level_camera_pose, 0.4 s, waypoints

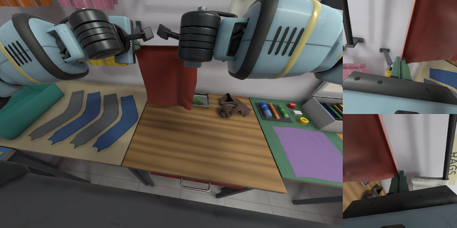R 79 156 436, 15 38 91, 7 -92 38, 2. L -126 161 463, 12 39 91, -6 92 -38, 2. Base. Head 8 50. Camera 1308, 0 77 64, 100 0 0
R520539359515538591507408538002 L468540366512539591494592462002 B500500500 E500500

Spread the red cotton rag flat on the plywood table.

R520539359515538591507408537000 L468540366512539591493592462000 B501500500 E500499
